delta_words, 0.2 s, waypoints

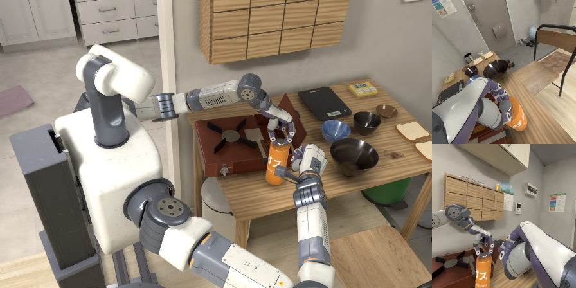R 255 878 946, -23 58 78, 54 -59 60, 0, tips 21 44 81, 17 47 124, 6 43 74, -10 40 66, -22 39 60. L 240 981 1116, 5 96 -27, -98 0 -19, 24, tips 15 -28 124, 24 -66 125, 5 -67 125, -10 -41 57, -22 -41 51. Base. Camera 1177, 1 67 75, 100 -2 0

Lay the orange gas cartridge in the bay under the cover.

R right 0t500500500i500501500m500500501r500500500l500500500 L up 4 close 15t504469488i498517495m500515494r500498499l500500500 B500500500
